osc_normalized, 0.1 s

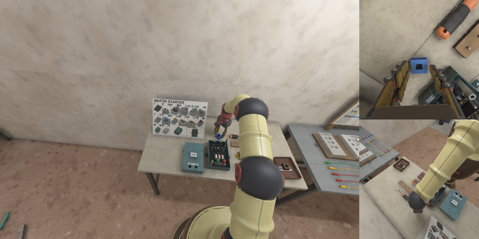R 706 -176 52, -1 1 -100, -85 -53 0, 50. Base. Camera 59 184 972, 66 -4 -75, -6 -100 0

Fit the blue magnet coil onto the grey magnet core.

[0.000, -0.001, -0.033, 0.000, 0.000, 0.000, 0.25, 0.000, 0.000, 0.000]
